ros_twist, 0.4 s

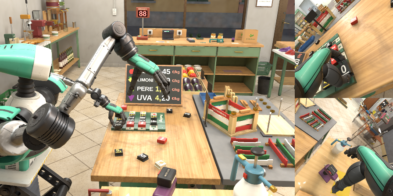R 515 -153 462, 0 0 -100, 100 0 0, 96, tips 15 -12 123, 21 106 124, 4 106 125, -13 107 122, -28 104 102. L 338 487 36, 10 0 -100, -100 1 -10, 32, tips 15 -24 124, 23 -71 125, 6 -71 125, -10 -42 56, -22 -42 51. Base. Camera 524 -1048 775, -1 94 -35, 100 2 2

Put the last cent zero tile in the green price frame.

right_twist: {linear: {x: 0.000, y: 0.000, z: 0.000}, angular: {x: 0.00, y: 0.00, z: 0.00}}
right_gripper: {position: 0.096}
right_thumb: {thumb_x: 0.000, thumb_y: 0.000, thumb_z: 0.000}
right_index: {index_x: 0.000, index_y: 0.000, index_z: 0.000}
right_middle: {middle_x: 0.000, middle_y: 0.000, middle_z: 0.000}
right_ring: {ring_x: 0.000, ring_y: 0.000, ring_z: 0.000}
right_little: {little_x: 0.000, little_y: 0.000, little_z: 0.000}
left_twist: {linear: {x: -0.007, y: 0.007, z: -0.010}, angular: {x: 0.00, y: 0.21, z: 0.00}}
left_gripper: {position: 0.017}
left_thumb: {thumb_x: 0.000, thumb_y: 0.000, thumb_z: 0.000}
left_index: {index_x: 0.000, index_y: 0.000, index_z: 0.000}
left_middle: {middle_x: 0.000, middle_y: 0.000, middle_z: 0.000}
left_ring: {ring_x: 0.000, ring_y: 0.000, ring_z: 0.000}
left_little: {little_x: 0.000, little_y: 0.000, little_z: 0.000}
cmd_vel: {linear: {x: 0.000, y: 0.000}, angular: {z: 0.000}}
